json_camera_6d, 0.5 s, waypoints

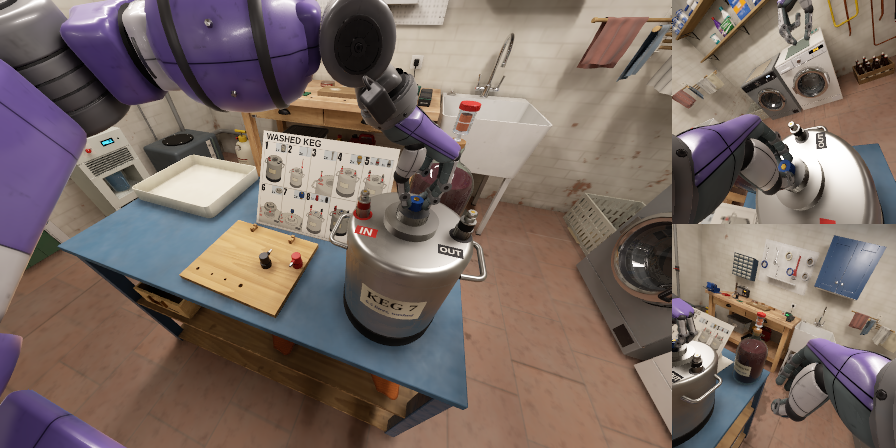R 405 3 191, -25 51 83, 21 -80 56, 20, tips 15 29 125, 24 64 125, 6 64 125, -10 40 66. L 124 -38 349, 0 73 69, -99 12 -12, 12, tips 15 -34 124, 24 -62 126, 6 -62 125, -10 -42 56. Base. Head 18 43. Camera 523, 0 -74 -68
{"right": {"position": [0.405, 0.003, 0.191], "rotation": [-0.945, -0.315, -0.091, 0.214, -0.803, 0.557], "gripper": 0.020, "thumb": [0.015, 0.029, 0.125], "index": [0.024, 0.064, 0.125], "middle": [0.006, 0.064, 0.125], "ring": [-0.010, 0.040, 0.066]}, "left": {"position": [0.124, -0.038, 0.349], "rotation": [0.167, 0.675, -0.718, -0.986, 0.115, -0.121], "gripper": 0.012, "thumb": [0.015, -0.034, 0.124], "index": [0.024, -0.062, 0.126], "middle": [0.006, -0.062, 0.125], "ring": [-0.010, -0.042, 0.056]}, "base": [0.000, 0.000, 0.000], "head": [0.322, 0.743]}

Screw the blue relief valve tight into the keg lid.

{"right": {"position": [0.406, 0.004, 0.190], "rotation": [-0.945, -0.315, -0.092, 0.214, -0.803, 0.557], "gripper": 0.020, "thumb": [0.015, 0.029, 0.125], "index": [0.023, 0.065, 0.125], "middle": [0.006, 0.064, 0.125], "ring": [-0.010, 0.040, 0.066]}, "left": {"position": [0.126, -0.038, 0.348], "rotation": [-0.401, 0.623, -0.672, -0.916, -0.266, 0.300], "gripper": 0.013, "thumb": [0.015, -0.033, 0.124], "index": [0.024, -0.063, 0.125], "middle": [0.006, -0.063, 0.125], "ring": [-0.010, -0.042, 0.057]}, "base": [0.000, 0.000, 0.000], "head": [0.322, 0.743]}
